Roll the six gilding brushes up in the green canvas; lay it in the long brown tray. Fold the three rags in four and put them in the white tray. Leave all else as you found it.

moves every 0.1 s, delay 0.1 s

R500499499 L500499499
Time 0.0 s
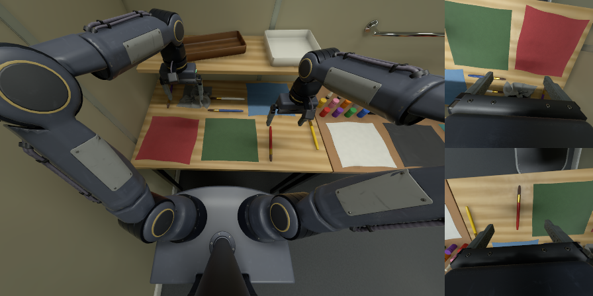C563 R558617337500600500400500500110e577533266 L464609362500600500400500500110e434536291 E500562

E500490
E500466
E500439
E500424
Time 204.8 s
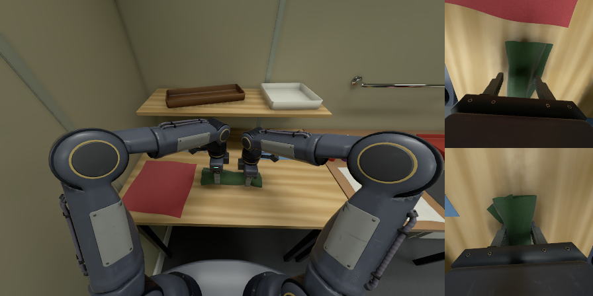C543 R527633350500600500497500400045e568541292 L495625350500600500502500600066e444541296 E500542

L500505498500500500494
L500505499
L499505499
L500506499
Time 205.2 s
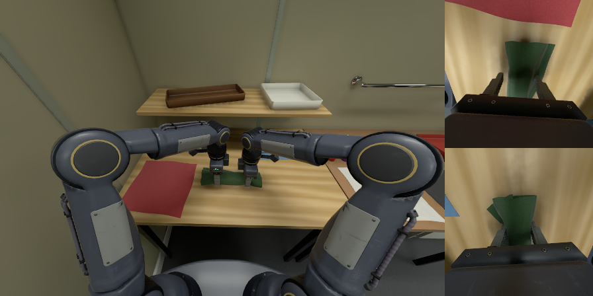C543 R527633350500600500497500400045e568541292 L495627350500600500502500600066e444542297 E500542

L500506499
L500506500
L500506499
L500506499
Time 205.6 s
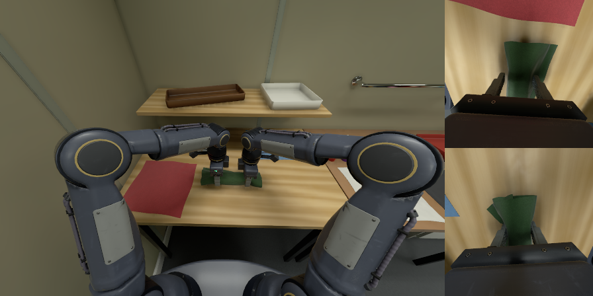C543 R527633350500600500497500400045e568541292 L495630350500600500502500600060e445542298 E500542

L500505499500500500497
L499504499
L499503499
hold
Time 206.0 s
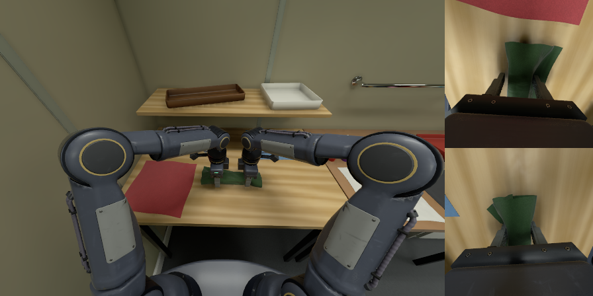C543 R527633350500600500497500400045e568541292 L495633350500600500502500600060e445543298 E500542

hold
L500500499
hold
hold
L500500499500500500497
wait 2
L500500500
L500500500500500500497
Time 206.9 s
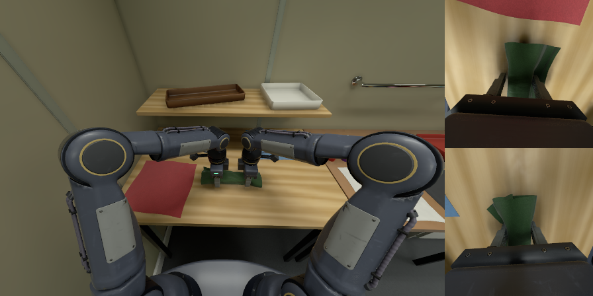C543 R527633350500600500497500400045e568541292 L495633350500600500502500600054e445543298 E500542

hold
L500500499500500500497
hold
L500500498500500500497
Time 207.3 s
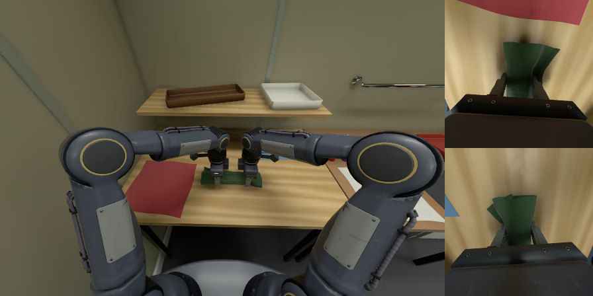C543 R527633350500600500498500400045e568541292 L495633350500600500502500600048e445543299 E500542

hold
L500500499500500500497
hold
hold
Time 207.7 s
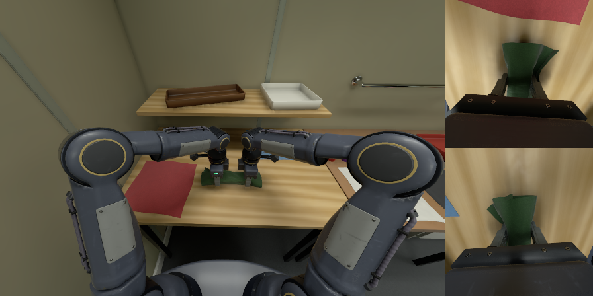C543 R527633350500600500498500400045e568541292 L495633350500600500502500600045e445543298 E500542

hold
hold
L499500500
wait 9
R500500500499500500503
R500500500498500500500
R500500500498500499500
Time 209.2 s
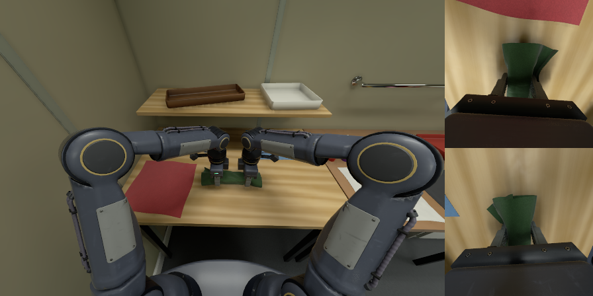C543 R526633350500600499497499400045e568541293 L495633350500600500502500600045e445543299 E500542

R500500499498500499500
L500500499
hold
R500501499
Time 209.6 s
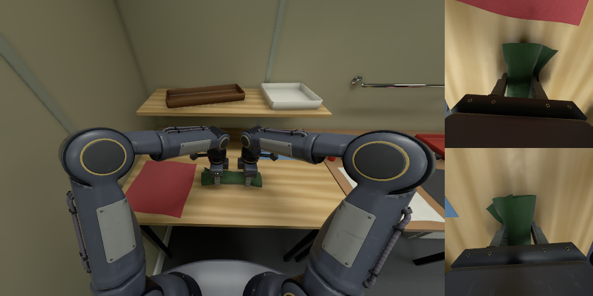C543 R527633350500600497497497400048e567541294 L495633350500600500502500600045e445543299 E500542

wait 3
R500501500500500500540
R500501501500500500540
R500500501500500500540
R500500501499500500540
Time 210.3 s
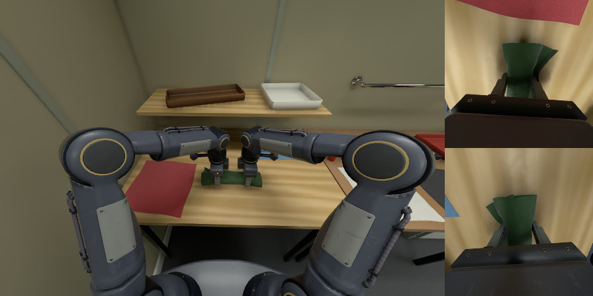C543 R527633350500600497497497400069e567542294 L495633350500600500502500600045e445543299 E500542

R500501502499500500533
R500501502
R500501501
R500501501
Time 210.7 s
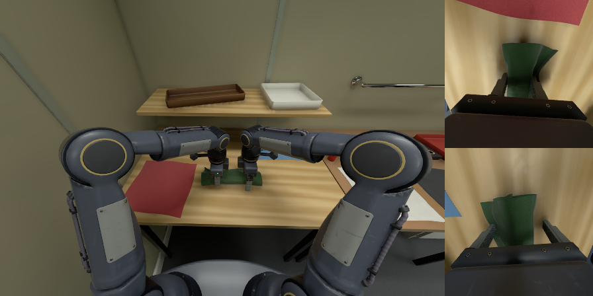C543 R527633351500600497497497400101e567542295 L495633350500600500502500600045e445543299 E500542

R500501501
R500501501
R500501501
R500501502
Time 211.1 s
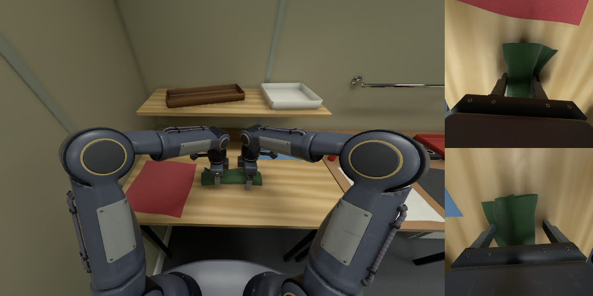C543 R527633352500600497498497400101e567542295 L495633350500600500502500600045e445543299 E500542

hold
hold
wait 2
R500500499500500500500
R500498498501500500500
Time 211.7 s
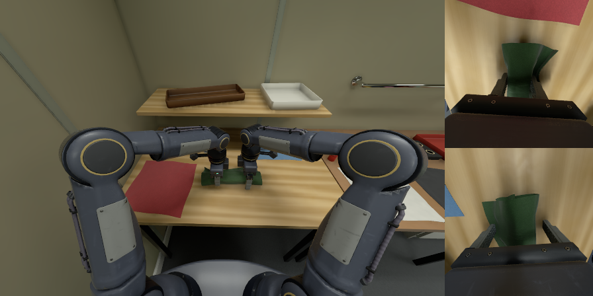C543 R527633353500600497498497400101e567542295 L495633350500600500502500600046e445543299 E500542

R500498497
R499498496502500500500
hold
hold
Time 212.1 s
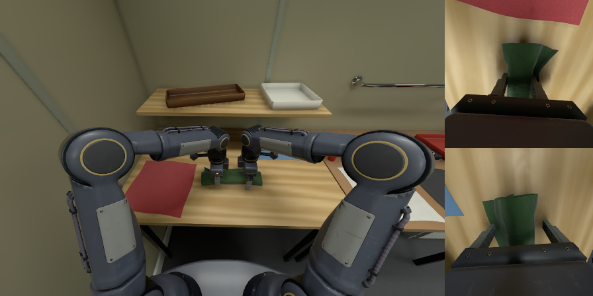C543 R526632351500600499498499400102e567541294 L495633350500600500502500600045e445543298 E500542

hold
R500499499
hold
R501499499
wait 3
